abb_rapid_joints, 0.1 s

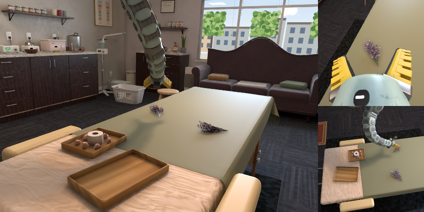R joints -64 -14 19 20 -11 6 -138, 400 107 176, 24 75 -61, 95 -30 0, 82. Torso joints 809. Camera 70 -1108 405, 26 93 -26, 96 -26 4
MoveAbsJ [-63.8,-14.0,18.6,20.1,-10.8,5.7,-137.9], vmax, fine, tool0;
g_MoveTo 82.3;
Set_torso [809.0];

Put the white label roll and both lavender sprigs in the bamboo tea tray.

MoveAbsJ [-63.3,-14.2,19.1,20.4,-10.7,5.6,-137.4], vmax, fine, tool0;
g_MoveTo 82.0;
Set_torso [784.0];
